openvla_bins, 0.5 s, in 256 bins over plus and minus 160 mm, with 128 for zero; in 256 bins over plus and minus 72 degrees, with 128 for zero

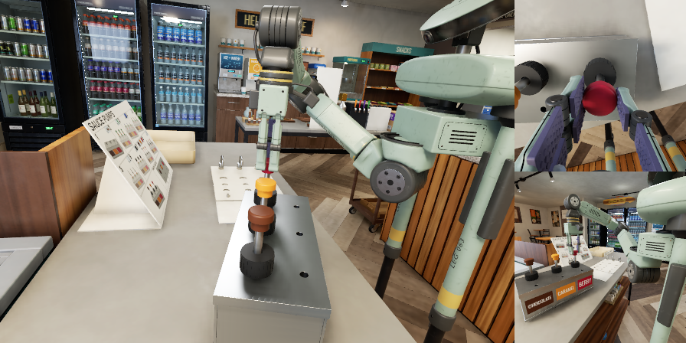R 24 -26 588, -7 94 33, 13 -32 94, 33. Base. Camera 397, 8 -94 -34

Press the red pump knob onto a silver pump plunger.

127 143 133 128 128 128 0 128 128 128
